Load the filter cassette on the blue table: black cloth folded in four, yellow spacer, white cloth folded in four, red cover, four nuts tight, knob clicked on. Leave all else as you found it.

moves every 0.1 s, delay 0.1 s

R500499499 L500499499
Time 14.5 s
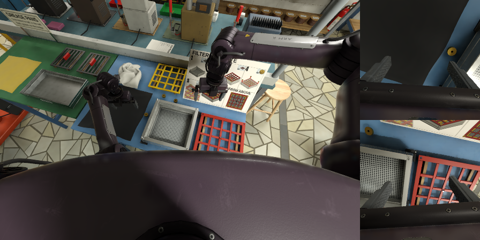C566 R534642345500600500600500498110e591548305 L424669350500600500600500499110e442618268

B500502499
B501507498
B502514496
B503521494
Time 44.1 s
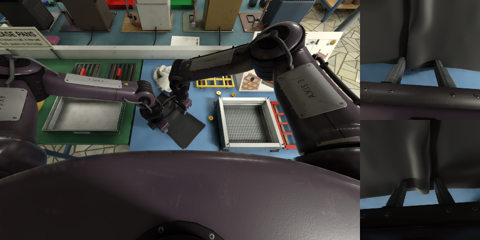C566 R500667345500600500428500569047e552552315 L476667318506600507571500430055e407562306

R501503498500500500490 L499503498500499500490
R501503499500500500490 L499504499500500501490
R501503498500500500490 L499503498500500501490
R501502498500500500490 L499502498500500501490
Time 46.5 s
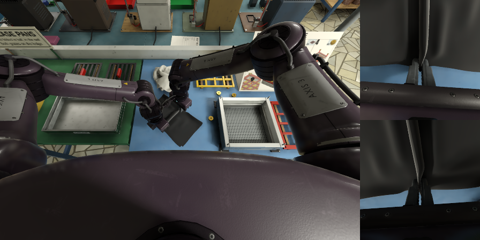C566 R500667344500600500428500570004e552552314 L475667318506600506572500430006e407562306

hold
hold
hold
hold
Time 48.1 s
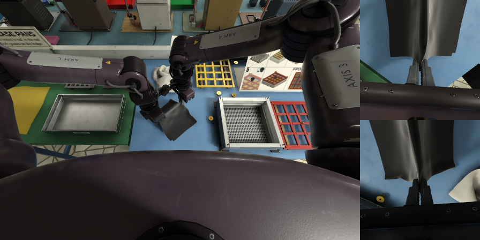C566 R502641343500600501439499579003e561539314 L474641320507600506561500421004e402549304

R513446512499517500500 L503447531500517501500e509455500
R516454520499519499500 L507456543500519500500e521454504
R518462526500521499500e500482495 L510462551500520500500e526468507
R518467529500521500500e496483495 L510467553500521500500e530480510
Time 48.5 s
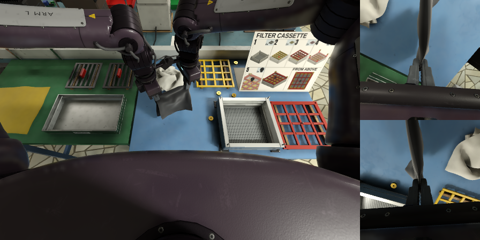C566 R508619350500600500462500592003e567527311 L475619336508600503538500407004e405530304

R517469529500520500500e494485496 L510469553501521500500e535483511
R515472525500519500500e490486496 L509472548501519500500e537485511
R513476521500516500500e489488497 L507476540501516500500e539483507
R510481515501512500500 L505481530501512500500e534485504
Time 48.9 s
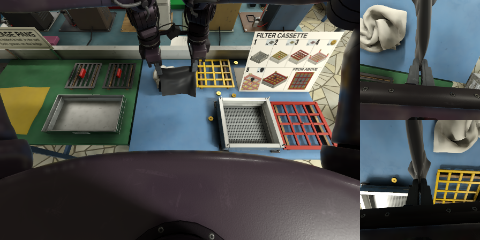C566 R515607361500600499491501600003e565519308 L479607358509600500509499400004e418522307

R508487509501509500500 L504487520501508500500
R504493504 L502494509501505500500
L499498502
R500500499500500499500
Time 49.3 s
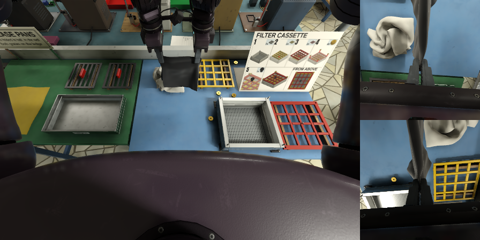C566 R517602366499600500501500600003e563517307 L481602366509600500498500400004e428517308

R500500498
hold
hold
hold
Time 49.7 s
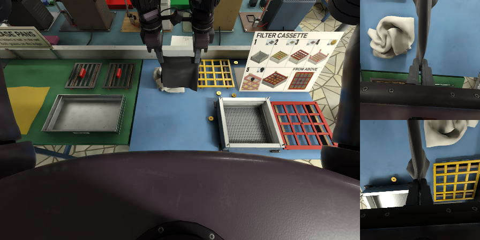C566 R517602366500600500501500600003e563517307 L481602366509600500498500400004e428517308

hold
hold
hold
hold
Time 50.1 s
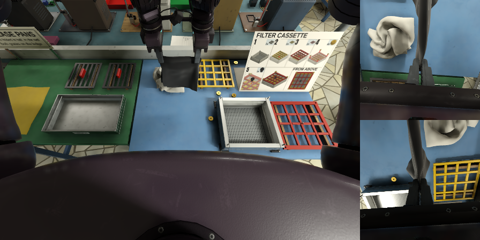C566 R517602366500600500501500600003e563517307 L481602366509600500498500400004e428517308

hold
hold
hold
hold
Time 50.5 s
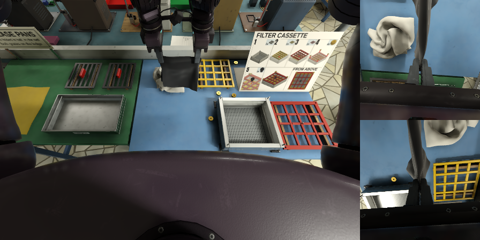C566 R517602366500600500501500600003e563517307 L481602366509600500498500400004e428517308

hold
hold
hold
hold
